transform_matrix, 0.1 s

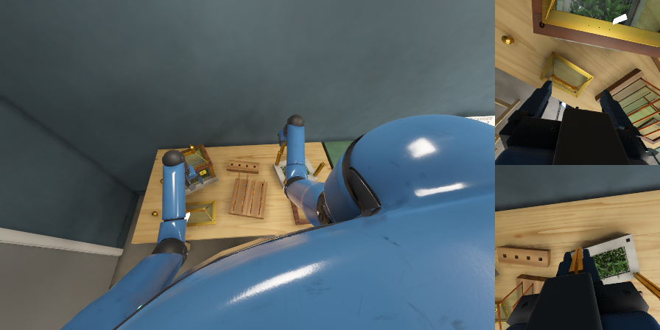R 552 -509 206, 26 -8 -96, -34 -94 -1, 22. L 532 49 218, 0 0 -100, 0 -100 0, 94. Base. Camera 92 -32 957, 48 -25 -84, -46 -89 0
right matrix: 0.905 -0.339 0.258 0.552 -0.328 -0.941 -0.083 -0.509 0.271 -0.010 -0.963 0.206; gripper: 0.022
left matrix: 1.000 0.000 0.000 0.532 0.000 -1.000 0.000 0.049 0.000 0.000 -1.000 0.218; gripper: 0.094
base: 0.000 0.000 0.000

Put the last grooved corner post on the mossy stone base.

right matrix: 0.917 -0.296 0.267 0.533 -0.285 -0.955 -0.079 -0.555 0.278 -0.004 -0.961 0.207; gripper: 0.000
